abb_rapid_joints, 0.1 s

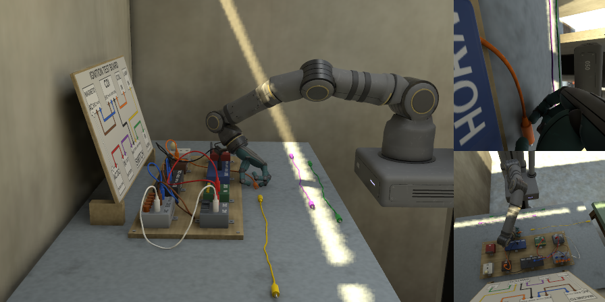R joints -10 74 -42 61 48 105 127, 467 -21 3, 0 57 -82, -99 -14 -10, 12, tips 14 22 90, 14 57 92, 5 37 62. Torso joints 521. Base. Camera 536 1353 470, 1 -97 -26, -100 -1 1
MoveAbsJ [-10.3,74.2,-41.8,61.1,47.8,104.7,126.5], vmax, fine, tool0;
g_MoveTo 12.4;
Set_thumb [14.4,21.8,90.4];
Set_index [14.4,56.8,91.8];
Set_middle [5.4,36.7,62.3];
Set_torso [520.8];
Set_base [0.0,0.0,0.0];

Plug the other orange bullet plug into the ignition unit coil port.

MoveAbsJ [-10.3,74.2,-41.8,61.0,47.8,104.7,126.6], vmax, fine, tool0;
g_MoveTo 5.5;
Set_thumb [14.4,26.8,90.4];
Set_index [14.3,51.8,91.8];
Set_middle [5.4,36.9,61.9];
